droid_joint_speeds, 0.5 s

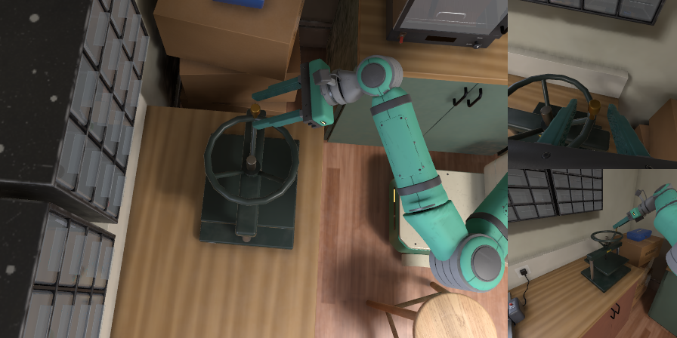R joints -57 93 72 120 -51 -83 112, 744 42 1218, 81 8 -58, 10 -99 0, 56. Camera 731 449 2166, 1 -28 -96, -100 -8 1

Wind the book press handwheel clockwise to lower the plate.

[0.06, -0.04, 0.06, -0.14, 0.07, 0.09, 0.06, 0.56]
